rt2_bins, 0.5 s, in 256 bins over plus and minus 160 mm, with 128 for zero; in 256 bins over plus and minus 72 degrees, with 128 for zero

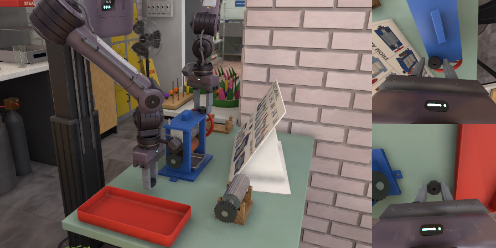R 400 -207 41, 0 0 -100, 9 -100 0, 32. L 436 80 202, 0 0 -100, -95 30 0, 47. Base. Camera 908 -932 552, -44 83 -35, 88 47 0

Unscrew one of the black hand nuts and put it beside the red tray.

0 128 128 110 128 128 128 204 127 128 123 128 128 128 147 128 128 128
